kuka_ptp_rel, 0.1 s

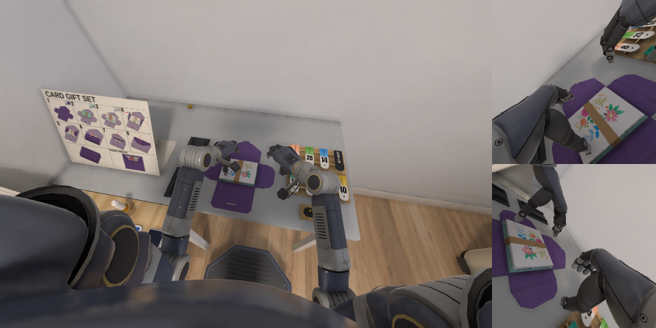R joints -19 1 8 106 27 -54 -39, 483 -39 75, 36 16 -92, 66 65 37, 60, tips 15 9 124, 21 84 125, 4 85 125, -12 86 121, -27 87 109. L joints 16 3 -20 110 10 -70 -7, 473 138 63, 11 -8 -99, -97 22 -12, 96, tips 15 8 124, 21 -102 125, 4 -106 125, -13 -103 122, -28 -102 103. Torso joints 556. Base. Head 10 57. Camera 101 12 644, 53 9 -84, 17 -98 0

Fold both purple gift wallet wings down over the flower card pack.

L: PTP_REL {A1 1.93, A2 -0.29, A3 1.68, A4 -0.29, A5 4.85, A6 0.67, A7 -7.36}
L: GRIP(86.6)
L: SET_thumb({thumb_x 0.1, thumb_y -3.0, thumb_z 0.2})
L: SET_index({index_x -0.1, index_y 1.7, index_z -0.2})
L: SET_middle({middle_x 0.0, middle_y 0.9, middle_z 0.5})
L: SET_ring({ring_x 0.0, ring_y 2.8, ring_z -0.2})
L: SET_little({little_x 0.0, little_y 2.7, little_z 0.9})
